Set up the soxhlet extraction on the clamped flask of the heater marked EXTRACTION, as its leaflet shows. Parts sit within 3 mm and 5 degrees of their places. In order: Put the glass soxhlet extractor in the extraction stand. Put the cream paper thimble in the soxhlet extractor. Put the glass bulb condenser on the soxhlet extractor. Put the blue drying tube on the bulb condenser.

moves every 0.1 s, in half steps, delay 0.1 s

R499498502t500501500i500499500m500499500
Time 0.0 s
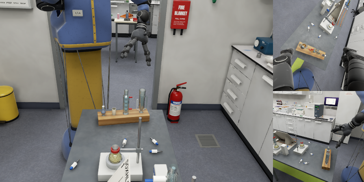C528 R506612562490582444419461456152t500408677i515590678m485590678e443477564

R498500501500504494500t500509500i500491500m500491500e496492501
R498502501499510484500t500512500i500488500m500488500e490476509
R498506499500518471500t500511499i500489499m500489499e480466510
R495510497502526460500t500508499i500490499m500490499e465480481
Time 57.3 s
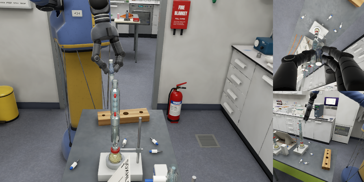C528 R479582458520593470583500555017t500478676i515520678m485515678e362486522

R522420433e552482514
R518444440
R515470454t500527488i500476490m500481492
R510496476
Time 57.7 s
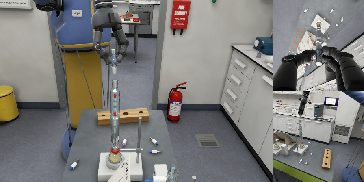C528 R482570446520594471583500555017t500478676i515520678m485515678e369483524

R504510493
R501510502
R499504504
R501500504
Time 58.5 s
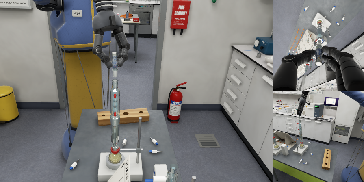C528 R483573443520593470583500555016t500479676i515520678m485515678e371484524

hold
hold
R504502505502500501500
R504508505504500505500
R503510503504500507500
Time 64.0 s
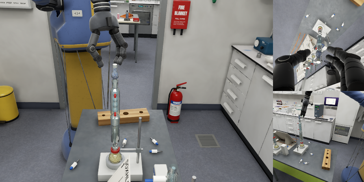C528 R476573454515595472583502555050t500463676i515536678m485535678e364482524

R457462571e441472511
R459466565e448478509
R471476548e466480512
R486488529e486482510
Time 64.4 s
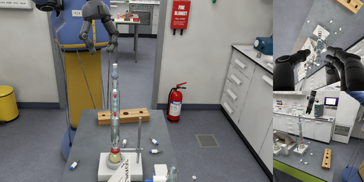C528 R468567466516595472583502555050t500463676i515536678m485535678e354477526

R496496514e499492504
hold
hold
hold
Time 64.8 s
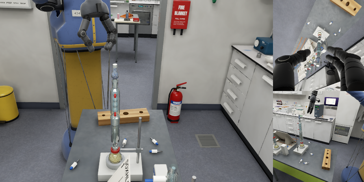C528 R467566468515595473583502555050t500463676i515536678m485535678e352474528

hold
hold
hold
hold
hold
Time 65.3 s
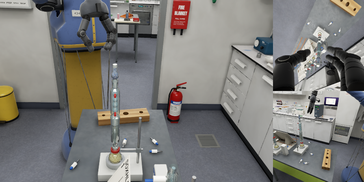C528 R466566468515595473583502555050t500463676i515536678m485535678e352474528

hold
hold
hold
hold
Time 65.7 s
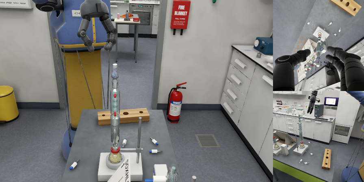C528 R467566468515595473583502555050t500463676i515536678m485535678e352474528

hold
hold
hold
hold
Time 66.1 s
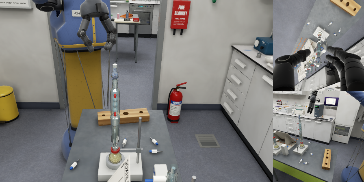C528 R466566468515595473583502555050t500463676i515536678m485535678e352474528

done
